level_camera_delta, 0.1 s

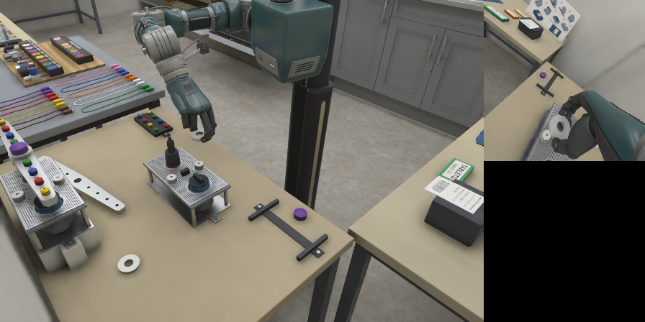R -107 477 751, 0 100 0, 65 0 -76, 41, tips 15 15 124, 24 71 125, 6 72 125, -10 41 59, -21 41 53. Base. Camera 1458, -1 60 80, 100 1 0

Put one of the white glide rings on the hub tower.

R448501509500500500485t501507499i500495499m500497499r500500500l500500500 B500500500
